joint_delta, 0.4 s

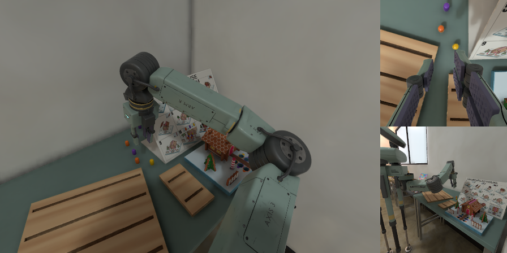R joints 54 96 -63 109 -83 99 29, 717 31 177, 24 13 -96, 47 -88 0, 29. Torso joints 613. Base. Camera 242 -20 539, 80 -19 -57, -23 -97 0

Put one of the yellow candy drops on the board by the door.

R359544397400490494215500 T501 B500500500
